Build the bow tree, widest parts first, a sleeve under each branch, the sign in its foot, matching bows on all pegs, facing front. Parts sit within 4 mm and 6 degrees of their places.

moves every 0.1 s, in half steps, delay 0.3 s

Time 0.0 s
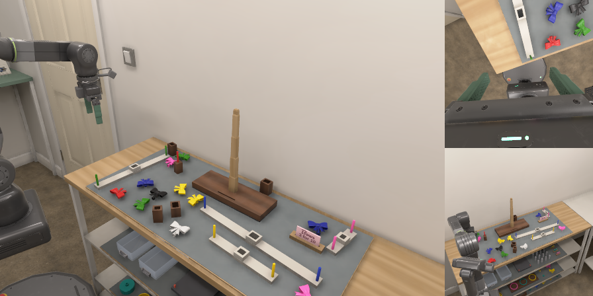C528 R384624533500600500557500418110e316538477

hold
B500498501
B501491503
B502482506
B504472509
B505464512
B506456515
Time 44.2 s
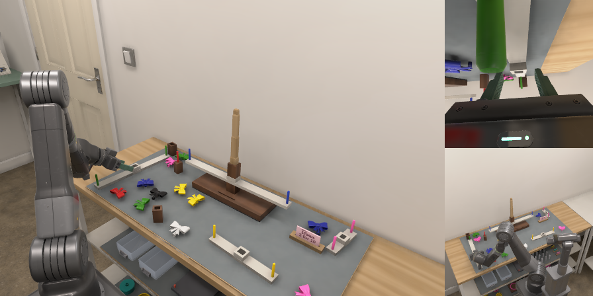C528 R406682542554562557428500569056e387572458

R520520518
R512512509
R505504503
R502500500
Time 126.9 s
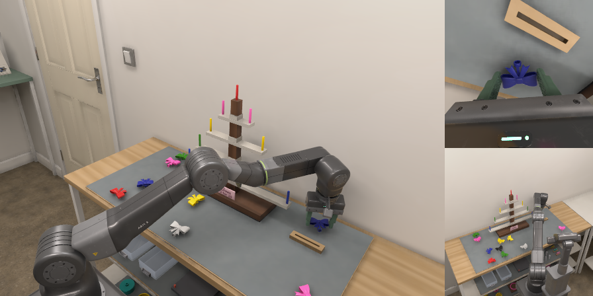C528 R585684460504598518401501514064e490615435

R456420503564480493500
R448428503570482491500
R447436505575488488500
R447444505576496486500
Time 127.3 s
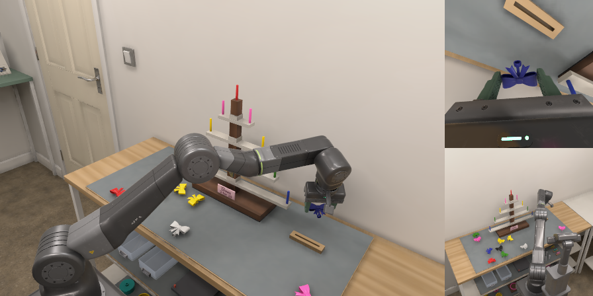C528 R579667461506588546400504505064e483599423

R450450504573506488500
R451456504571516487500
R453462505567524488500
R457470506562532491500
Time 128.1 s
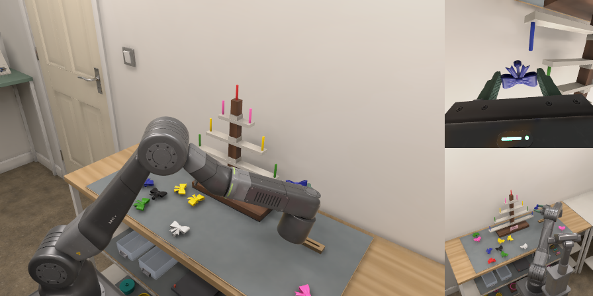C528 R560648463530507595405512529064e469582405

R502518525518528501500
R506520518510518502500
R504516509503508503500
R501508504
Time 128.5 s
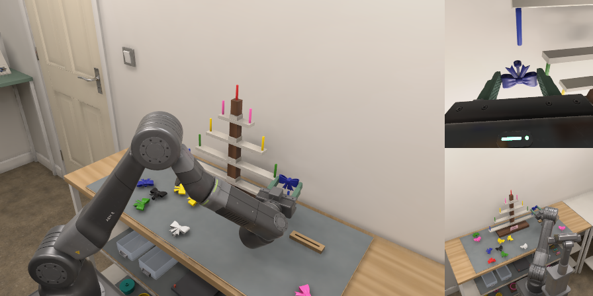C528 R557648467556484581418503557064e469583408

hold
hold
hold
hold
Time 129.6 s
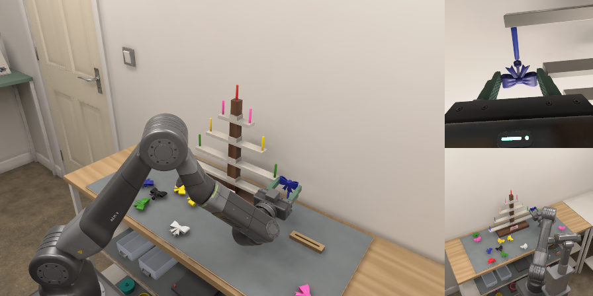C528 R558651469561483577421500562064e470584410

hold
R498500500502502499500
R498504500
R498506501500500500500
R496504499
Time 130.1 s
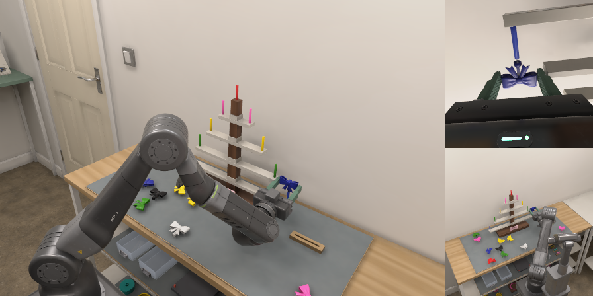C528 R558651469561482577422499562064e471584410

R496506499
R498508500
R498508500
R496508499
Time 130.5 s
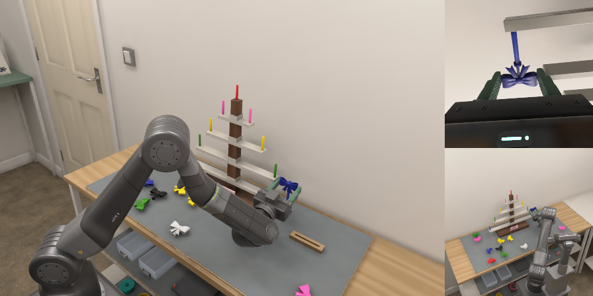C528 R558653469561482577422499562064e471585410

R496510499
R498510500
R498510500
R496508499
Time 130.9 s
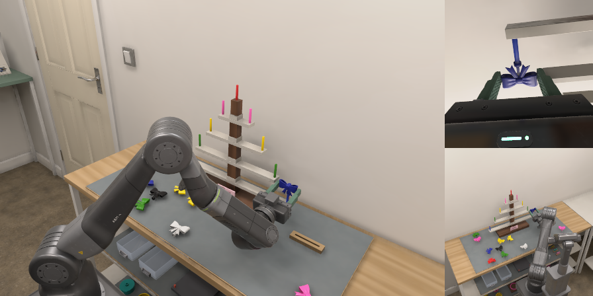C528 R558655469561482577422499562064e473586410

R496508499
R496508499
R496510499
R498510500
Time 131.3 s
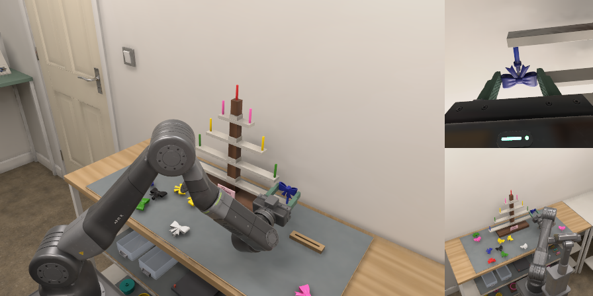C528 R558658469561482577422499562064e475588410

R498510500
R498508500
R496506499
hold
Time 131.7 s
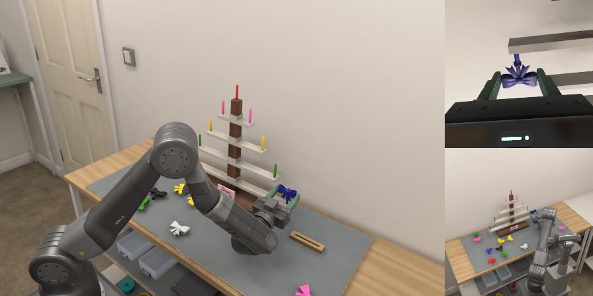C528 R558660469561482577422499562064e476589410

hold
hold
R498498500500500500510
R498498500500500500508
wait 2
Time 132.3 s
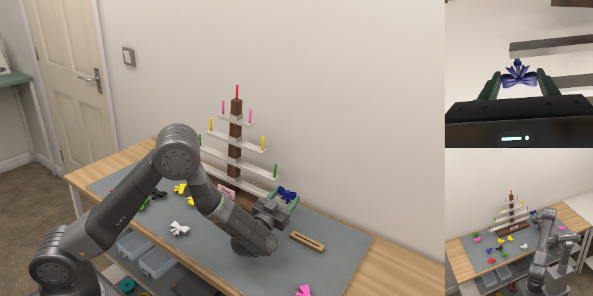C528 R558661469561482577422499562064e477590410

hold
hold
hold
hold
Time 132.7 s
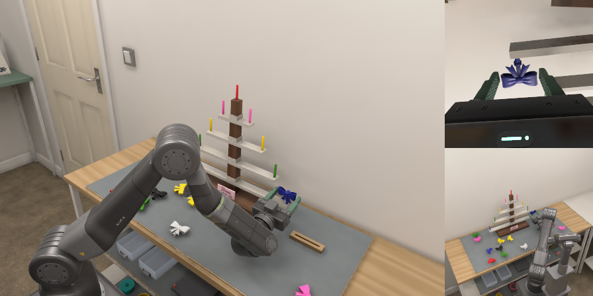C528 R558661469561482577422499562072e477590410

R488500489
R479504478
R472504470500500502500
R472506472499502504500
R471506482498504508500
R469506500496502509500
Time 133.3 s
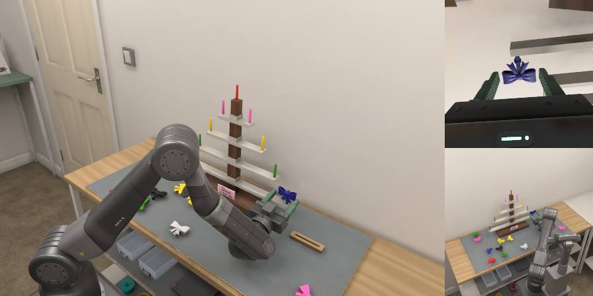C528 R555662466562483577422499562072e477590409

R450502525490494506500
R429500546483482502500
R403494564477466500500
R386486574474452498500
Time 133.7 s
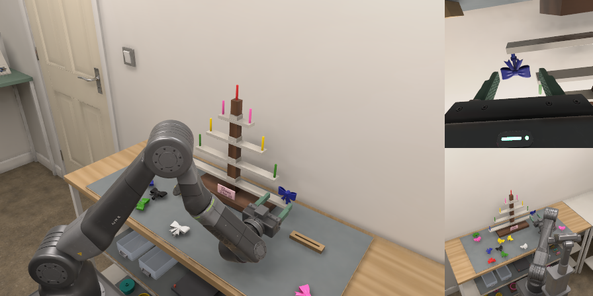C528 R547664465562489577422497563072e472585408

R379476572474440496500
R379474564473432491500
R379486554467432483500
R380502550461436476500
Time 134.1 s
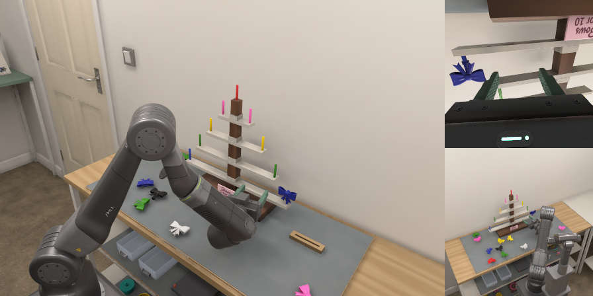C528 R525661479535503594406507534072e461577413

R380518552454442470500
R382532553449448466500
R386538552447452464500
R391536549447452464500
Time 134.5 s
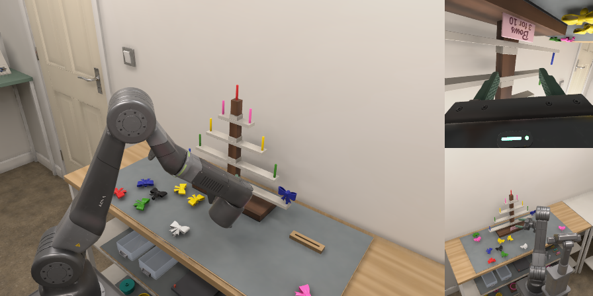C528 R500662491493529595404525485072e448570419

R396532546449448464500
R398528544451446465500
R402524543457442466500
R407520542460438469500
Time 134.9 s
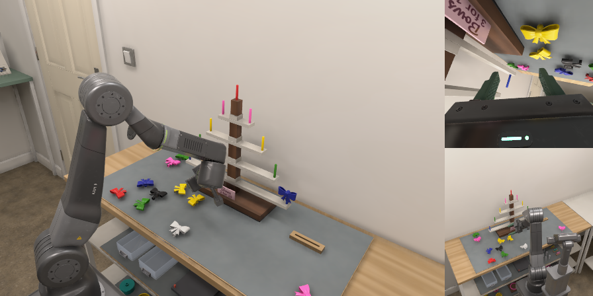C528 R479669500476562575422534447072e436566426

R411518541464438472500
R415516542467438475500
R424514539472442481500
R435514535475450485500
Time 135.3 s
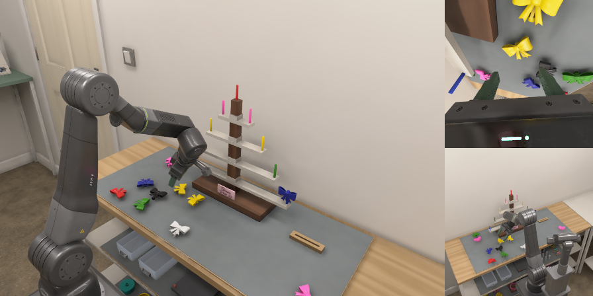C528 R459674510469587539462526411072e424565435

R447512530480460491500
R459512523485470494500
R472510514488480497500
R483506508494490499500
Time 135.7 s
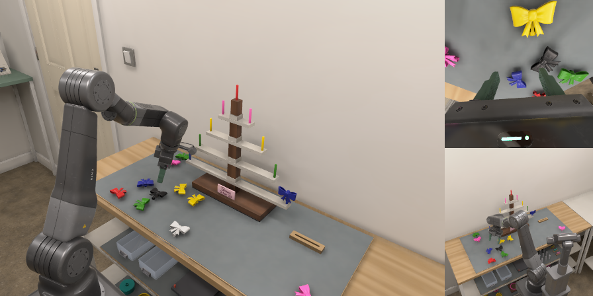C528 R444677518472596507503509400072e418568448

R493502502498496500500
hold
R499500498
hold
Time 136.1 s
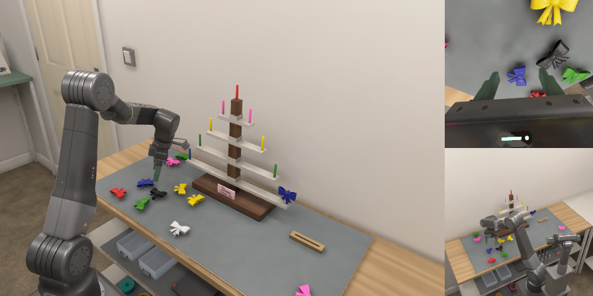C528 R438679521474597497516501401072e415571455

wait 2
R501498496
hold
R501498496
hold
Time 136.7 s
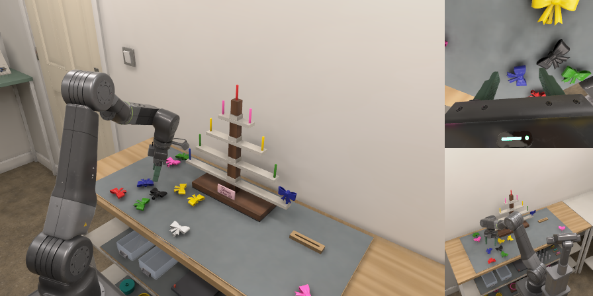C528 R438679521474597497516501401072e415571455

hold
hold
R500500498500500500467
hold
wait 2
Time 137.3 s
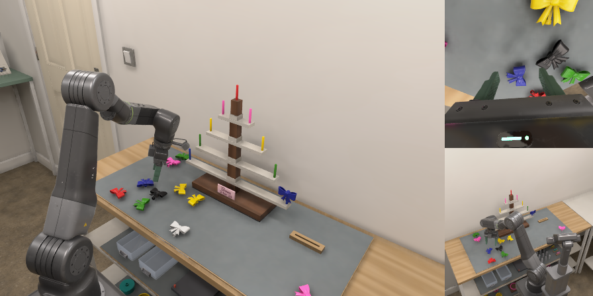C528 R439679521474597497516501401072e416571455

hold
hold
R497506497
R493522496
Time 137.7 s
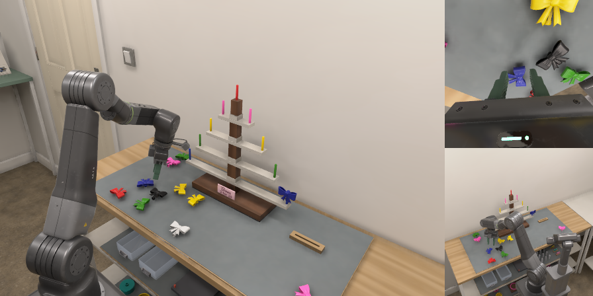C528 R439679521474597497516501401039e416571455

R489536495
R489544495
R490538498
R492526498
R495514497
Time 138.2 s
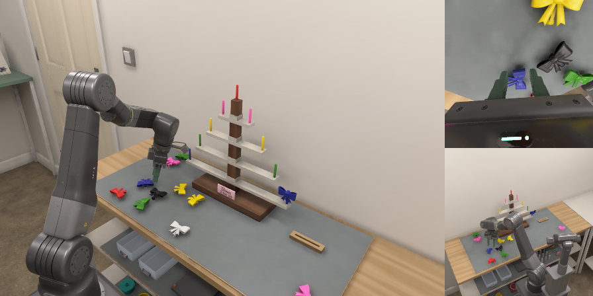C528 R437685521474597497516501401039e416573458

hold
hold
hold
R500498498500500500483
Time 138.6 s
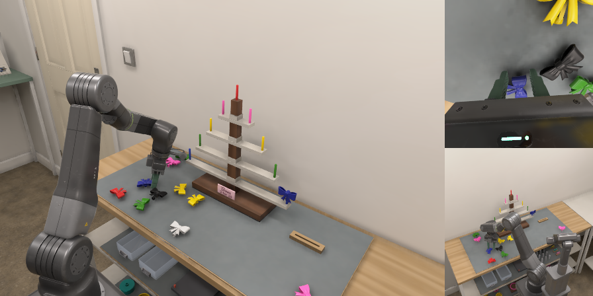C528 R436690520474597497516501401039e416574460

hold
hold
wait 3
R500490498
R500478498500500500494
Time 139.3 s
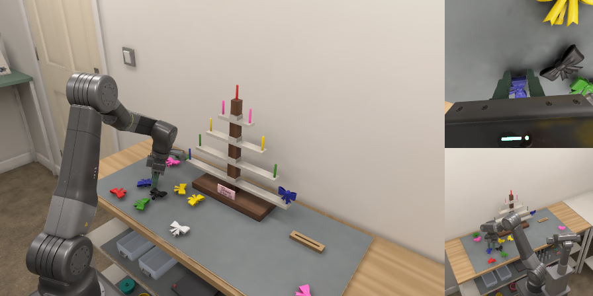C528 R436690520474597497516501401026e416574460

R500462498500498498500
R502452499498494493500
R510446502496484483500
R517448504491470469500
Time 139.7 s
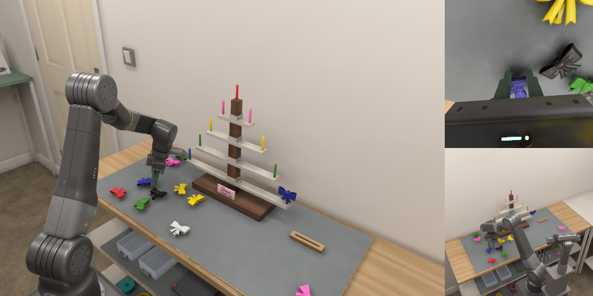C528 R436688520474597497516501401026e416573459

R525452506488460458500
R531454510486454449500
R534458513487450445500
R533462515485448445500
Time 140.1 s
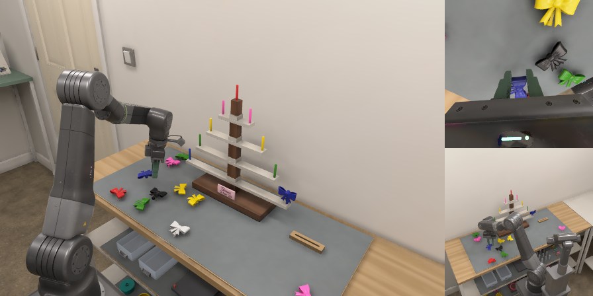C528 R439677521492599490531493405026e410570455

R533464515485448445500
R535466517485448445500
R534466519487448445500
R534466521487448445500
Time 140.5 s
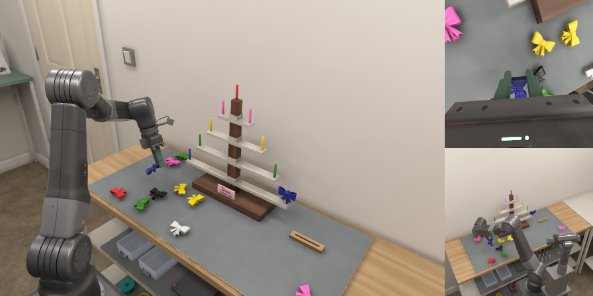C528 R445669524530594484553470421026e404570456

R531464522488448443500
R531464524486450443500
R529466526487450447500
R527468525486452449500
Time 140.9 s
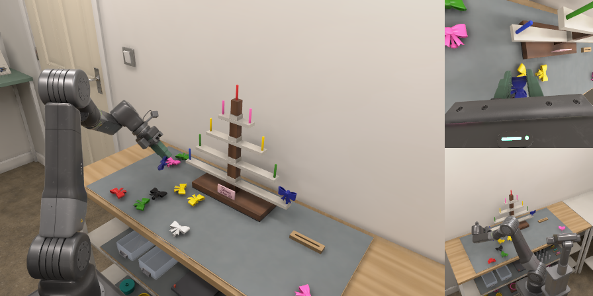C528 R453661529572569497559436451026e399570456

R525470525488454451500
R522472526489456454500
R522474526488458456500
R520476528490458456500
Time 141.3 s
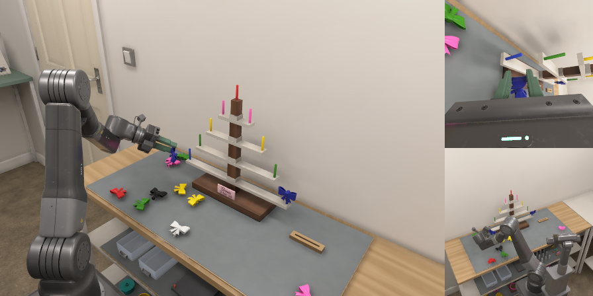C528 R458655534589541517545414475026e401571457

R520480528491462461500
R519486523492468467500
R512496517494476476500
R508504510497486487500
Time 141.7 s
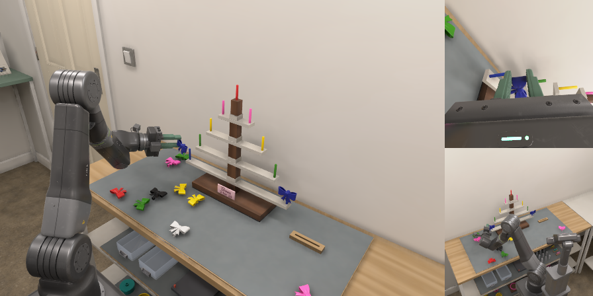C528 R463650541588511546515401495026e410572458

R503506505498494493500
hold
R499500498
hold
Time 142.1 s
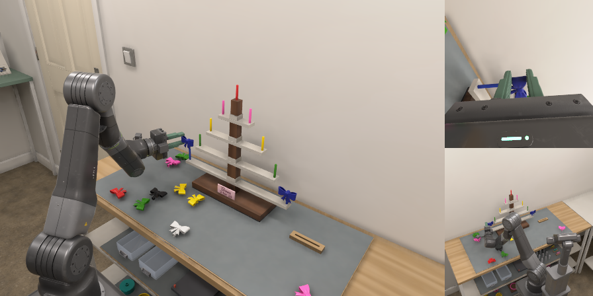C528 R466650544581501558501400500026e415574460

hold
hold
R500500500502502499500
hold
R498502500
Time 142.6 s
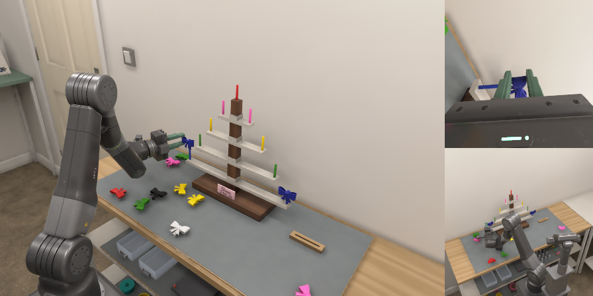C528 R465650545581500559500400501026e416574460

R499502498
R500504498
R500506498
R499508498
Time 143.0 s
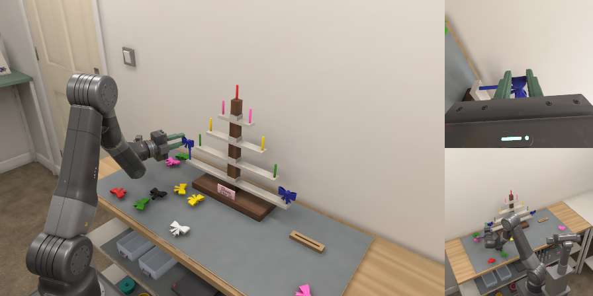C528 R465651545582499558499400500026e415575461

R499510498
R500510498
R500510498
R499508498
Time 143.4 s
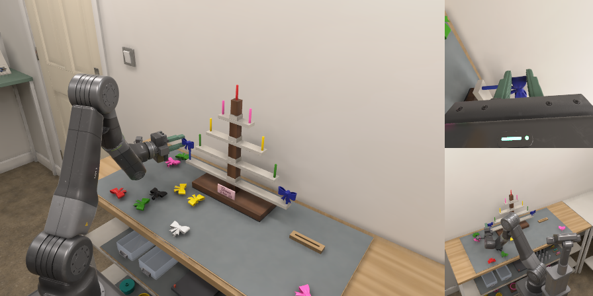C528 R465653545582499558499400500026e416576463

R499508496
R500510498
R500510498
R500510498
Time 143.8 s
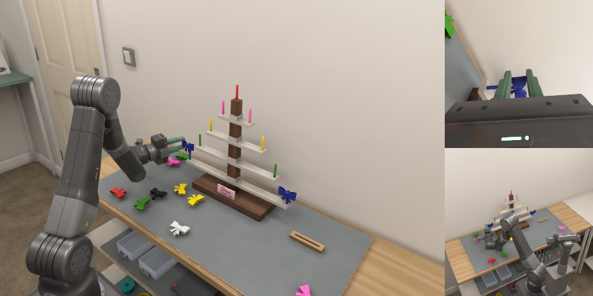C528 R465655545582499558499400500026e416577464

R499510498
R499510498
R499508498
R500508498
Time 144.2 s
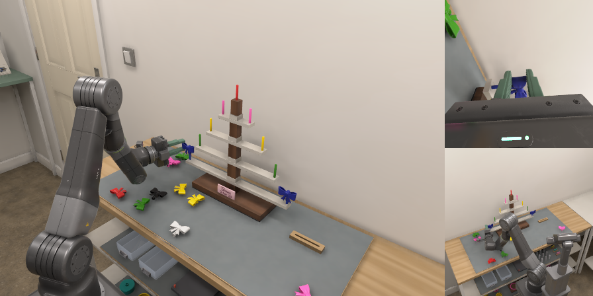C528 R465657545582499558500400500026e417578466

R500508498
hold
hold
hold
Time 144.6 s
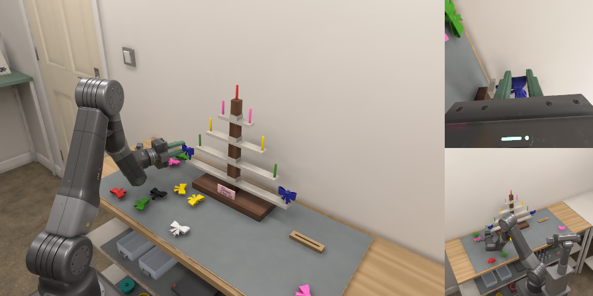C528 R465660545582499558499400500026e418580468

R499498498500500500513
hold
hold
hold
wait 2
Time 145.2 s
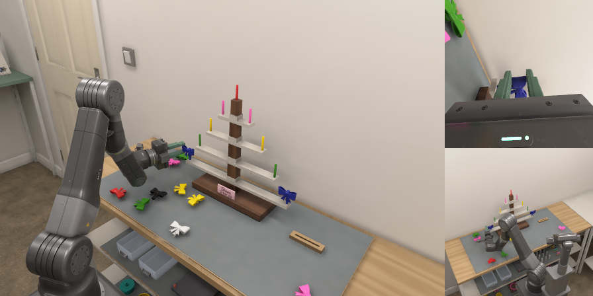C528 R465660545582499558499400500026e418580468

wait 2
R488498489
R476498480
R464498472
R458500471495500503500
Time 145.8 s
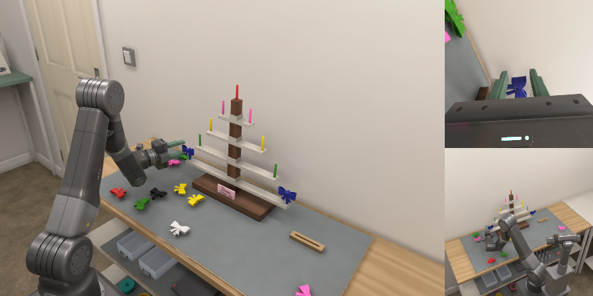C528 R465660544582499558499400500039e417580468

R455508480485498511500
R456514495473496518500
R461520515461496525500
R469522531453494531500
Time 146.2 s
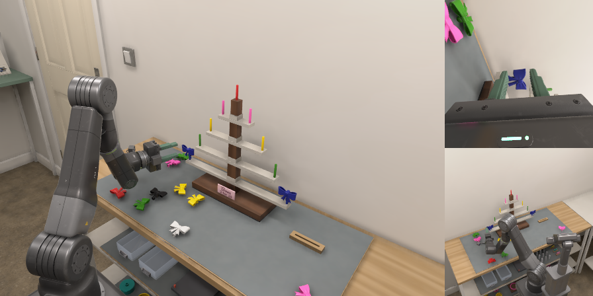C528 R456661540581505558503400505039e412577465

R478522538455494532500
R487518536460494527500
R492514533465494524500
R495510528468496521500
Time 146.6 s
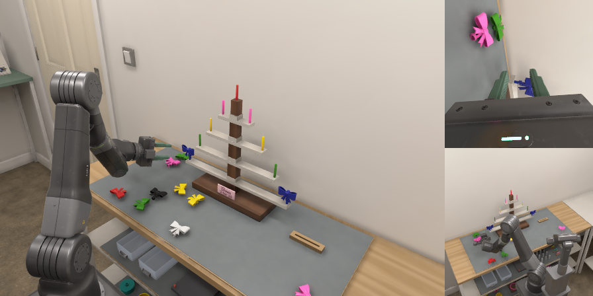C528 R449665545575539554522409535039e405571458

R496510524470496519500
R498512524473496518500
R498510524473498518500
R498510524471498517500
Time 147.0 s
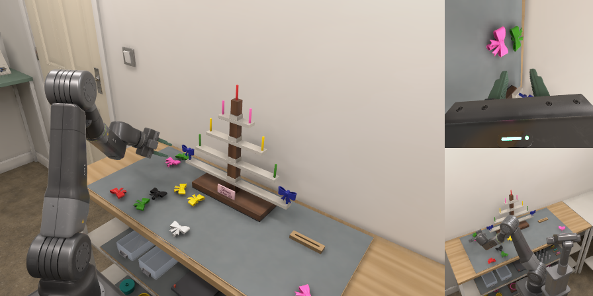C528 R448668551566560546532422554039e403571458

R500510525468496519500
R501512527467496523500
R501514535463496526500
R501516544458494529500
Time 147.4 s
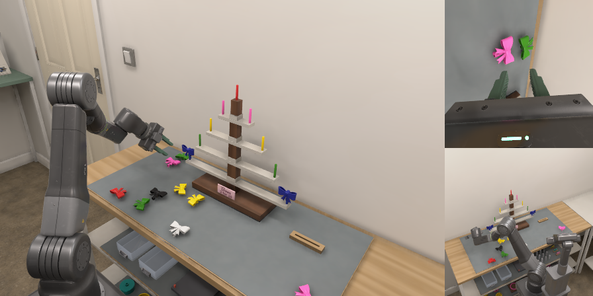C528 R448671557556576533540440570039e402574463

R504516549458494529500
R506514551460494527500
R508516549467494523500
R510516544475496516500
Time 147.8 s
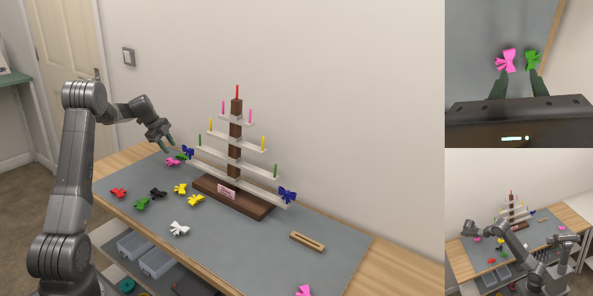C528 R448674567536593508546475585039e405588479

R510514527485498509500
R509512515495500505500
R505504503500500502500
hold
